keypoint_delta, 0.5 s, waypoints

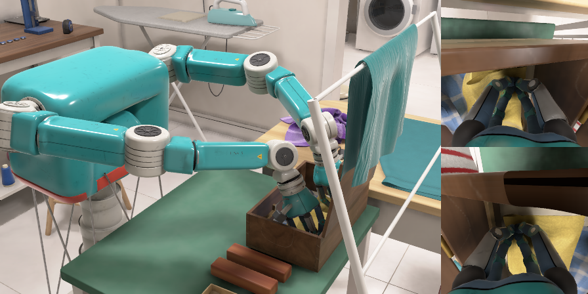R 205 712 978, 38 89 -25, -13 32 94, 0, tips 0 -4 124, 7 0 122, 0 4 124, -7 0 125. L 288 713 1115, 27 95 -13, 94 -24 22, 0, tips 0 5 123, 5 0 123, 0 -6 123, -6 0 123. Base. Camera 737, -1 44 90, 100 1 0

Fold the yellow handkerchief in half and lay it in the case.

R499503497499499499499499499t500519487i477500484m500474481r529500479 L503503500502499501502499501t500482488i474500481m500525482r525500482 B500500500
